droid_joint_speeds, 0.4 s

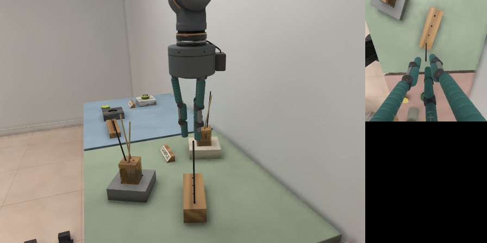R joints 0 -25 48 80 -16 60 57, 620 188 254, 1 1 -100, 75 66 1, 24. Torso joints 971. Camera 418 -362 505, 29 89 -36, 95 -32 -3

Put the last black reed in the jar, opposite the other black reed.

[0.03, -0.03, 0.23, 0.09, 0.13, -0.40, 0.11, 0.81, 0.000]
